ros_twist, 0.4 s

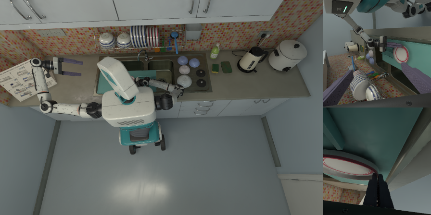R 410 95 28, 14 81 -57, -99 17 0, 3. L 402 362 398, 8 -86 -50, -5 50 -86, 128. Base. Camera -391 -174 1350, 39 -3 -92, -12 -99 -2

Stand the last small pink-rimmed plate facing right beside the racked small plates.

right_twist: {linear: {x: 0.009, y: -0.018, z: 0.097}, angular: {x: 0.08, y: 0.02, z: -0.08}}
right_gripper: {position: 0.000}
left_twist: {linear: {x: 0.000, y: 0.000, z: 0.000}, angular: {x: 0.00, y: 0.00, z: 0.00}}
left_gripper: {position: 0.128}
cmd_vel: {linear: {x: 0.000, y: 0.000}, angular: {z: 0.000}}
